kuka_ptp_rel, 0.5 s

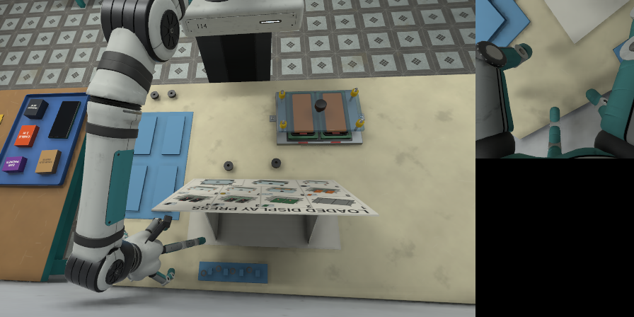R joints 14 75 43 1 70 -10, 729 -162 48, -15 5 -99, 99 -7 -15, 101, tips 0 -59 147, 113 -37 129, 35 48 147, -34 47 146, -112 -36 130. Torso joints 780. Base. Camera 760 110 739, -39 -10 -92, -3 99 -10

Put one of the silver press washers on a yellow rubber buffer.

PTP_REL {A1 -6.00, A2 -3.13, A3 6.36, A4 0.99, A5 -3.34, A6 5.49}
GRIP(101.5)
